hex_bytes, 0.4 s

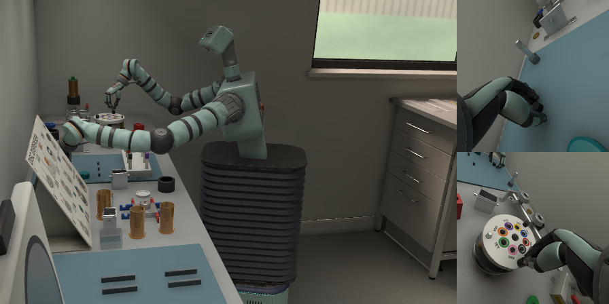R -492 590 2272, 0 100 0, -82 0 -58, 0, tips 14 34 104, 17 44 104, 4 45 105. L -556 693 1718, 1 100 0, 82 -1 -57, 28, tips 13 -19 105, 20 -59 105, 5 -59 105. Base. Camera 713, 2 32 95, 100 -6 0

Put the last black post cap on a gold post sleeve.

8127FA7B9800800800FFF8008008008008008008097EF7FF80280C7F7800800800AAB800800800800800800800800800800800800
